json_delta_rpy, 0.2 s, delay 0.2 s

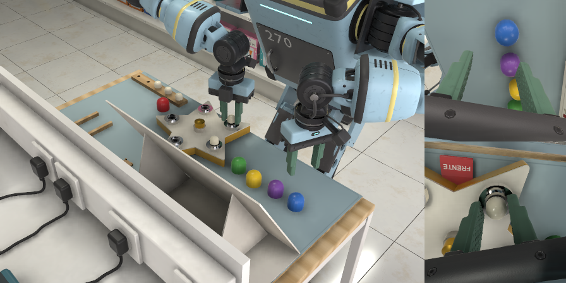R 358 -6 66, -1 1 -100, -32 95 1, 29. L 432 283 118, 0 0 -100, 92 -39 1, 51. Base. Camera 1117 694 809, -55 -56 -62, -71 71 -1

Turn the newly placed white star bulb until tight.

{"right": {"position": {"x": 0.2, "y": -0.2, "z": -0.1}, "rotation": {"roll": 0.0, "pitch": 0.1, "yaw": 1.7}, "grip": 0.15}}
